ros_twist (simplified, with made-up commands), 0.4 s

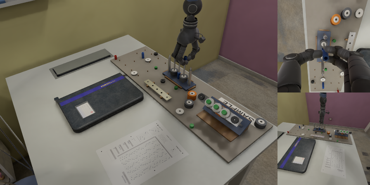R 659 -779 143, -3 3 -100, -76 65 4, 2, tips 0 -14 158, 15 12 160, -15 10 160. Base. Camera -230 -836 705, 72 25 -65, 27 -96 -7

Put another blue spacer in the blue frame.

twist: {linear: {x: 0.000, y: 0.000, z: -0.028}, angular: {x: 0.00, y: 0.00, z: 0.00}}
gripper: {position: 0.000}
thumb: {thumb_x: 0.000, thumb_y: 0.000, thumb_z: 0.000}
index: {index_x: 0.000, index_y: 0.000, index_z: 0.000}
middle: {middle_x: 0.000, middle_y: 0.000, middle_z: 0.000}
cmd_vel: {linear: {x: 0.000, y: 0.000}, angular: {z: 0.000}}
